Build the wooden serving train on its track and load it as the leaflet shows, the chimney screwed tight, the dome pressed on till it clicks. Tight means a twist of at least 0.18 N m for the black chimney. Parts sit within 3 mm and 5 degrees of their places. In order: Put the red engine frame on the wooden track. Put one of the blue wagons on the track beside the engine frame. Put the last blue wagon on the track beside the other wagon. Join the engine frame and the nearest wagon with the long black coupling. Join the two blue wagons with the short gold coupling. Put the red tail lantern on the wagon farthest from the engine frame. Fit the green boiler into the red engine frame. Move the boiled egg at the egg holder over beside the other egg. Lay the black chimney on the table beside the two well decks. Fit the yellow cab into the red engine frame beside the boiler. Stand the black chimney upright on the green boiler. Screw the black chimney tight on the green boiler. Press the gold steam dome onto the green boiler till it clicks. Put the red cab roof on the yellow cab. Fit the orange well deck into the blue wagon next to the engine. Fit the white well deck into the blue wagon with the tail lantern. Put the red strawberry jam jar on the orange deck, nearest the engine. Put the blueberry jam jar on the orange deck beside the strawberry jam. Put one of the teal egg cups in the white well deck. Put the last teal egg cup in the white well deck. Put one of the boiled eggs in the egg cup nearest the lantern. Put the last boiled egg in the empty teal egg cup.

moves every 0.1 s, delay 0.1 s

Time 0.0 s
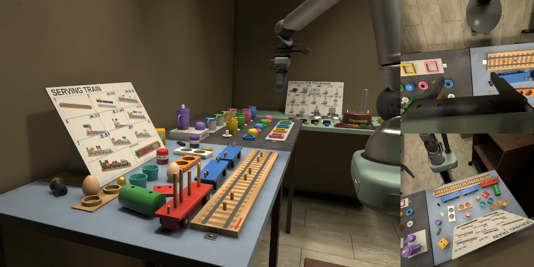C512 R583524556500600500464500407110e629433485

hold
B500500504
B500500515
B500500529
B500500542
B500500553
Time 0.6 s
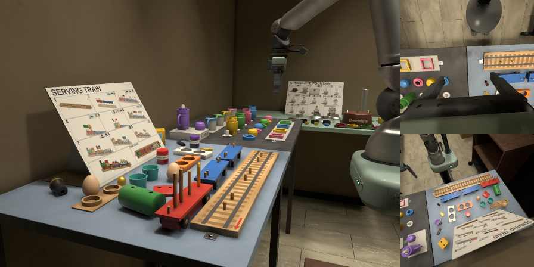C512 R576524550500600500472500404110e628433483

B500500563
B500500569
B500500571
B500500570
B500500567
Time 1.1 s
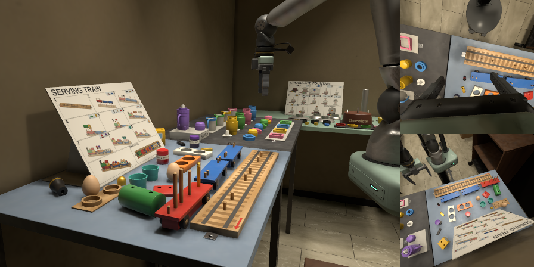C512 R557524526500600500498500400110e624433475

B500500561
B500500552
B500500541
B500500528
B500500513
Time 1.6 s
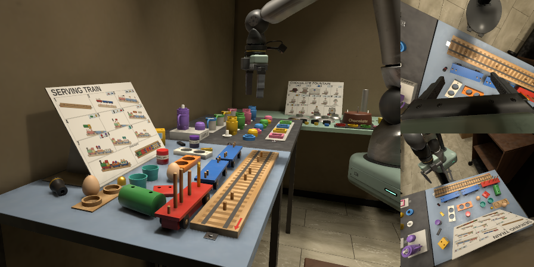C512 R548524507500600500516500401110e623433470

hold
hold
R500501500 B500500500
R500506500e500506500
R500514500e500514500
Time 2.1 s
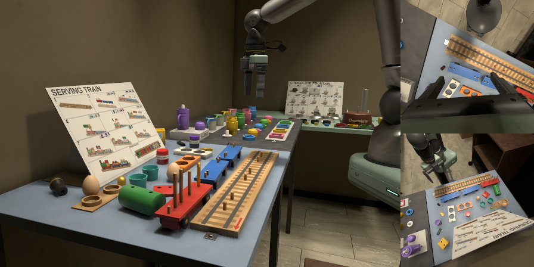C512 R547525507500600500517500401110e623434469

R500521500e500520500
R500525500e499521500
R500525500e498521500
R500521500e500520500
R500519500e501520500
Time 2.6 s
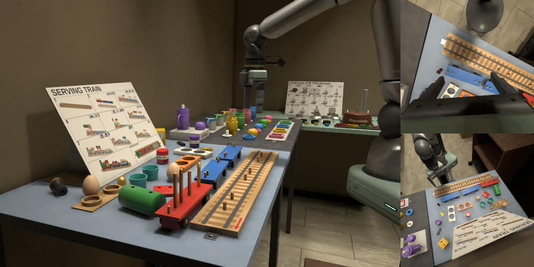C512 R547538507500600500517500401110e623445469

R500518500e501520500
R500515500e502520500
Re502513500
R500501500
hold
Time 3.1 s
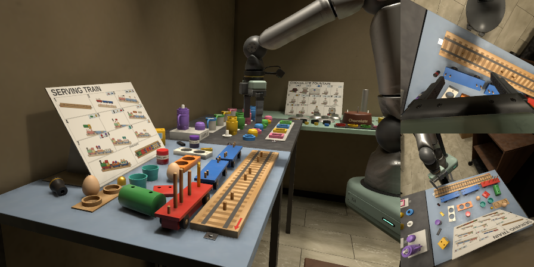C512 R547544507500600500517500401110e624453469

hold
hold
R499490498500499500500
R496479492500498500500
R488479477500493501500
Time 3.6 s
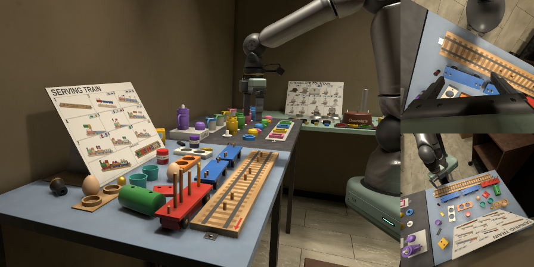C512 R547539505500600500518500402110e625453469

R479486463500488502500
R475493454499486502500
R473499450499485503500
R472502448499484503500
R472501448498484502500
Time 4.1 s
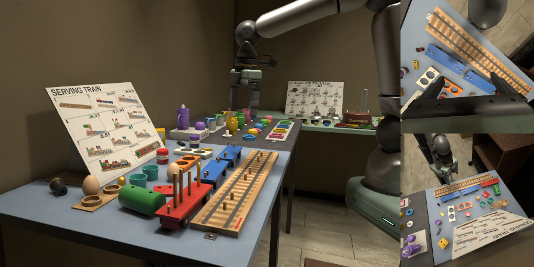C512 R533536480495600499544501410110e622453465

R472501449498484502500
R472502449498484503500
R473502449498484503500
R473501449498484502500
R473501448498484502500
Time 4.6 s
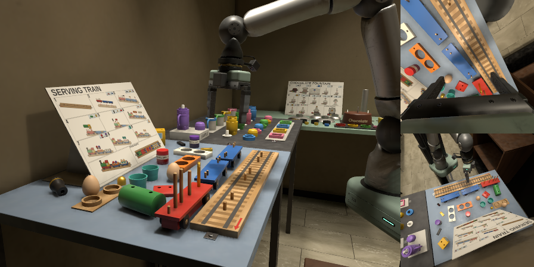C512 R518536452493600493569500428110e610457459

R472502448498485502500
R472501449498485502500
R473502448497484502500
R473503448497484502500
R474507451497485502500
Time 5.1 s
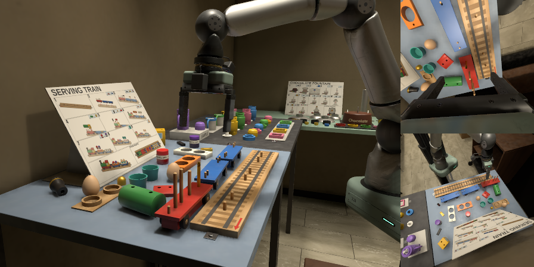C512 R503537422493599487588500452110e594467451

R481524463498489501500
R488541478499493501500
R494546490499497501500
R499542497
R500532500
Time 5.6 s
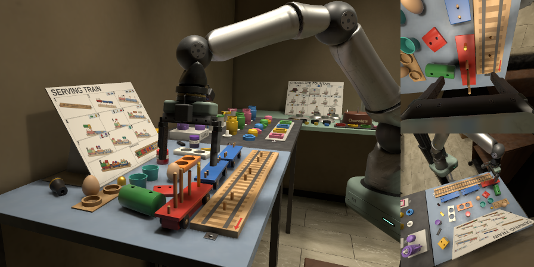C512 R497557411494599484593500463110e584475446

R500523501
R500512501
R500505501
R500501500
hold
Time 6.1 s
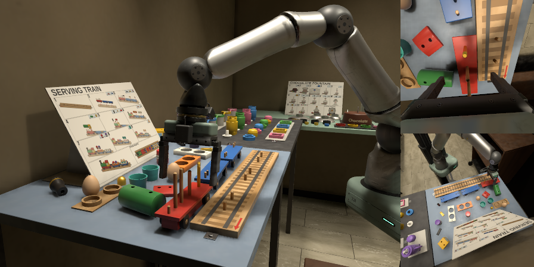C512 R497563411494599484593500463110e582477446

hold
hold
R501508500500500500461
R501516500
R501521499
R500521500e495506495
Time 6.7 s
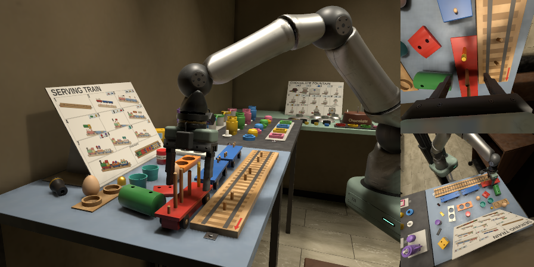C512 R497569411494599484593500462071e581478446

R500518500
R500513500
R500507500
R500503500
hold
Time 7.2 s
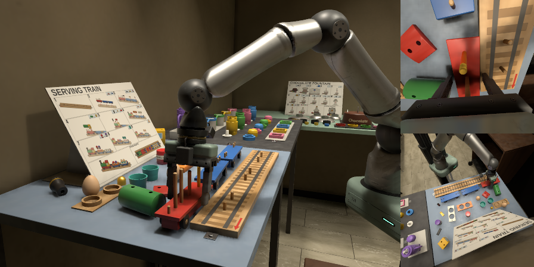C512 R497575411494599484593500463071e580480445

R500500500500500500475
hold
hold
hold
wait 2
R500487500
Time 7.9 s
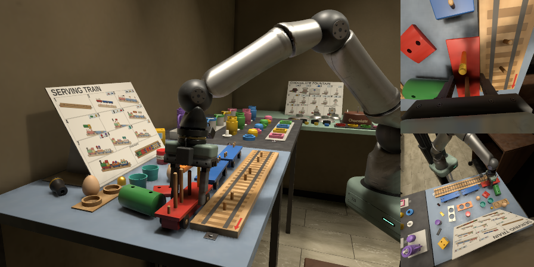C512 R497575411494599484593500462055e580480445

R500473500500501500500
R502462500500508500500
R504460500500517500500
R506471501500525500500
R506486501500531500500
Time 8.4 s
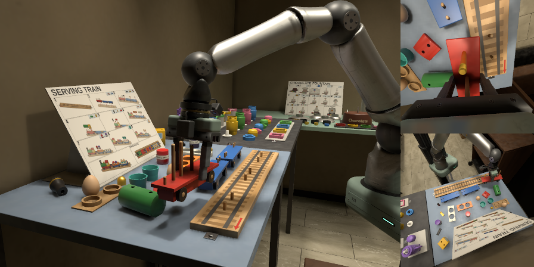C512 R499558411490599486581500441055e587473444

R506496500500533500500
R507498500500532500500
R508500501500532500500
R507499502500533500500
R508499502500533500500
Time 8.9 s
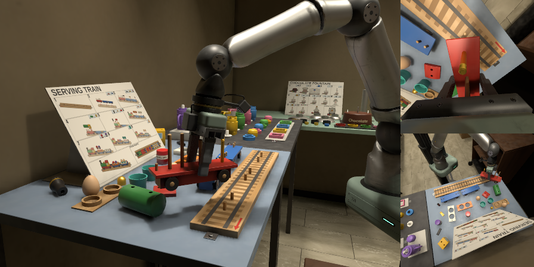C512 R503557411484598495530500405055e595470438

R508500501500533500500
R508500501500533500500
R508499501501532500500
R508499501501532500500
R509500501500533500500e507503483
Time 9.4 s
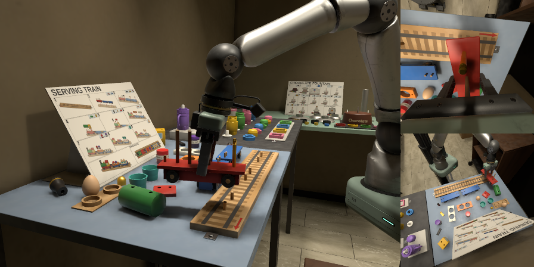C512 R507557412483598506468500405055e600469431

R509500501500533500500
R509499501500532500500
R509499501500533500500
R509499501500533500500
R509500500500532500500
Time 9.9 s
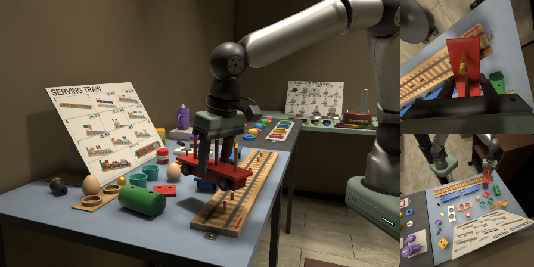C512 R512557413490598514418500443055e602472423

R509499500500532500500
R509499501501533500500
R509500500500533500500
R509500500500532500500
R509501500500532500500
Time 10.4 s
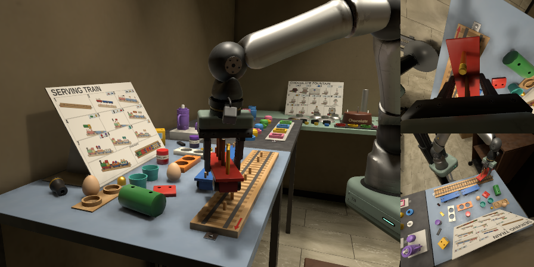C512 R517557413501598517400500502055e603475418

R508508499500528500500
R507516500500522500500
R504520500500512500500
R501519500500504500500
R500513500
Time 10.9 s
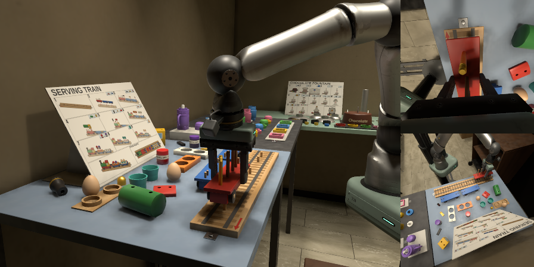C512 R520565413506598516406500535055e602478414

hold
R500500500
hold
R500500500
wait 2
R500501500
R500503500500501500500
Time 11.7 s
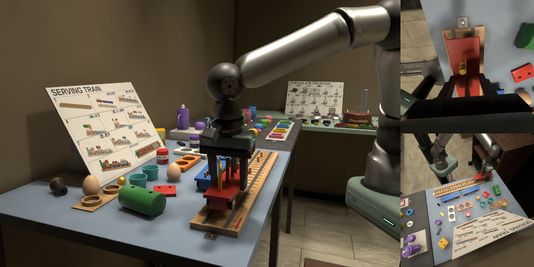C512 R520567413506598516406500535055e601479414

R500505500
R500505500
R501504500
R500504500
R500504500
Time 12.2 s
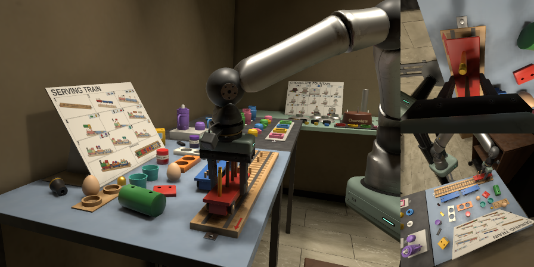C512 R520569413506599516407500536055e600479413

R500505500
R500504500
R500504500
hold
hold
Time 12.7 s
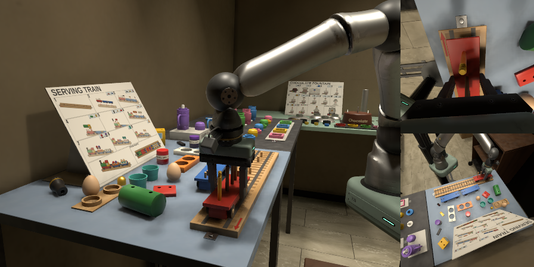C512 R520571413506599516407500536055e600480413

R500501500500500500510
R500500500500500500508
hold
hold
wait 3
R500487500
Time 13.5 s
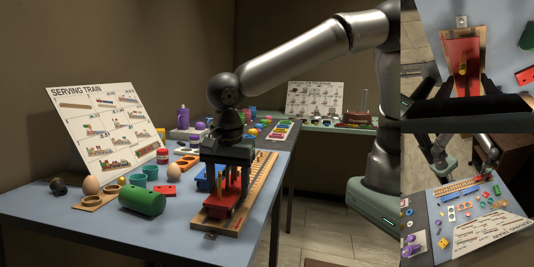C512 R520571413506599516407500536063e600480413

R500472500
R501457500e510489507
R500448502e510488509
R499447510499499500500
R497455522498499501508
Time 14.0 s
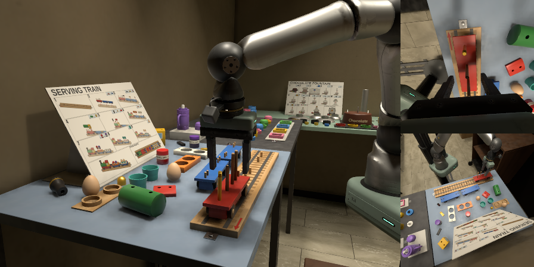C512 R520551413505599516407499536063e605473418

R494477539496498501500
R493499553495498501500
R492509559494498502500
R492511558494497502500
R492515557495497502500
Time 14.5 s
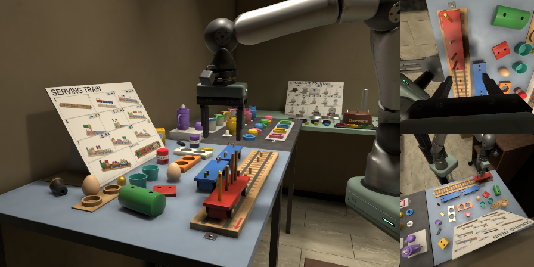C512 R516544439502600507405500532071e603467432

R493520553495498502500
R496529539496498501500
R497536524498499501500
R498532511
R500523504500500500500
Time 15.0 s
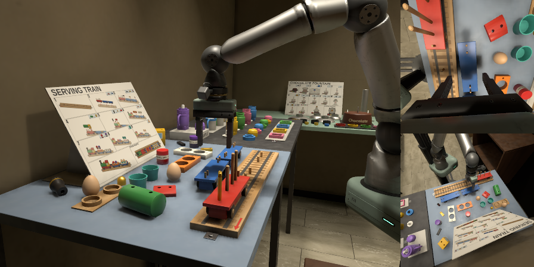C512 R513559460500600500404500529071e595469439

R500513500
R500506500
hold
hold
hold
